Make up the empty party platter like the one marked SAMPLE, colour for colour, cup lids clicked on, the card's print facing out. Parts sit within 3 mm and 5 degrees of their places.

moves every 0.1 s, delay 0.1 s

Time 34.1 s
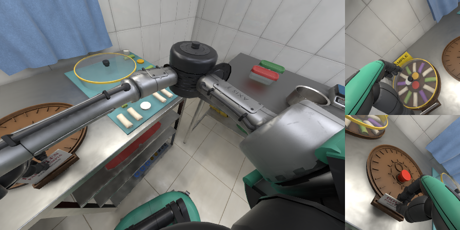C552 R429580270498599511421492561000t515541624i523551626m506552624r490543556l478542551e513533309 L366521230499600500571500429096t515512623i521394624m504394625r487393622l472396602e395532153 E474538

R499502498499501501500
R500502499498501502500
R501503501497500502500
R502503502496500503500
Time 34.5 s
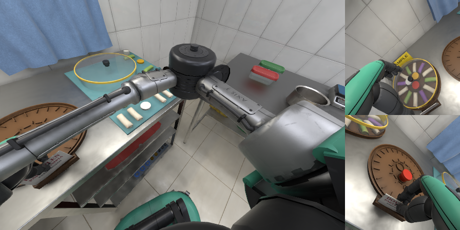C552 R429582270496600509422492561000t514541624i523551626m506553625r490543556l478542551e514534309 L366522230499600500571500429096t515512623i521394624m504394625r487393622l472396602e395532153 E474538

R502504502496500503500
R502504502497500502500
R501504501
hold
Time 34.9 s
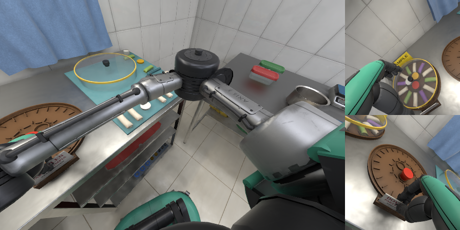C552 R429583271493600504422492562000t514541624i523551626m505553625r490543556l478542551e517536311 L366521230499600500571500429096t515512623i521394624m504394625r487393622l472396602e395532153 E474538

hold
R500500500
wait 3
Rt502519492i497489496m500492496
Rt501500500i500499500m500499500
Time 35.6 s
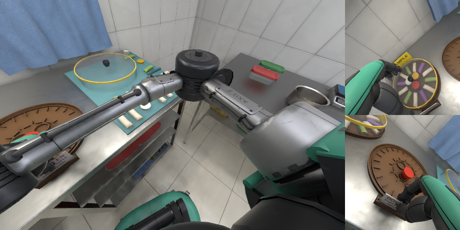C552 R429584271493600504422492562000t514541624i523551626m505553625r490543556l478542551e517537311 L366521230499600500571500429096t515512623i521394624m504394625r487393622l472396602e395532153 E474538

Rt500499500i500501500m500501500
Rt500499500i500502500m499502500
Rt500499499i500502499m500502499
Rt500498500i500503500m500503500
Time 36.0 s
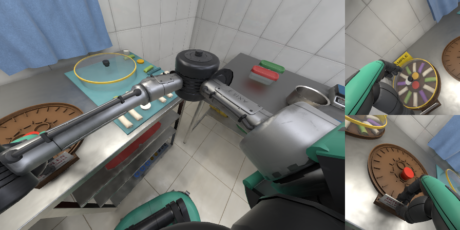C552 R429584271493600504422492562000t515538624i523553626m506554625r490543556l478542551e517537311 L366521230499600500571500429096t515512623i521394624m504394625r487393622l472396602e395532153 E474538

Rt500493500i500509499m500506500r500498504l500500502
Ri500507500r500499504l500499503
Rt500497500m501504500r500498507l501498506
hold
